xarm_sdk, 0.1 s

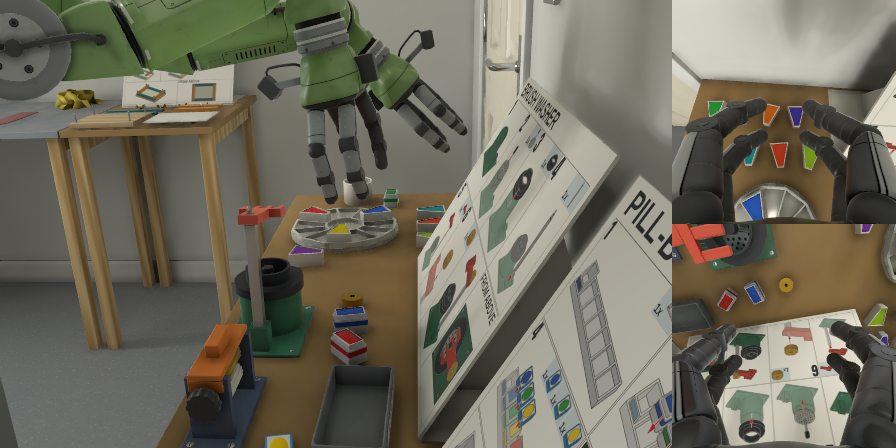R 534 45 980, 20 -1 -98, 15 99 2, 93, tips 18 -55 147, 18 55 147, -18 55 147, -18 -55 147. L 654 313 969, 71 4 -70, 5 -100 0, 34, tips 18 25 147, 18 -25 146, -18 -25 146, -18 25 146. Base. Camera 611 -721 1197, -13 93 -34, 99 12 -5
right.set_servo_cartesian([534.4, 45.5, 980.1, 178.9, 11.6, 171.1])
right.set_gripper_position(627)
right.move_thumb(18.4, -54.6, 146.9)
right.move_index(18.4, 54.5, 146.9)
right.move_middle(-18.4, 54.6, 146.6)
right.move_ring(-18.4, -54.9, 146.5)
left.set_servo_cartesian([653.8, 313.4, 969.3, 180.0, -45.3, 2.9])
left.set_gripper_position(229)
left.move_thumb(18.2, 25.0, 146.8)
left.move_index(18.4, -25.0, 146.4)
left.move_middle(-18.4, -24.8, 146.3)
left.move_ring(-18.4, 25.1, 146.4)
base.move(0.0, 0.0, 0.0)

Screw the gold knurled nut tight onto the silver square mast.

right.set_servo_cartesian([540.4, 52.7, 967.2, 183.0, 9.0, 196.4])
right.set_gripper_position(631)
right.move_thumb(18.4, -54.7, 146.9)
right.move_index(18.4, 54.5, 146.8)
right.move_middle(-18.4, 54.7, 146.4)
right.move_ring(-18.4, -55.1, 146.5)
left.set_servo_cartesian([653.9, 313.3, 969.3, 179.9, -45.3, 2.9])
left.move_index(18.4, -25.2, 146.3)
left.move_middle(-18.4, -25.5, 146.3)
left.move_ring(-18.4, 25.3, 146.3)
base.move(-0.1, 0.0, 0.0)
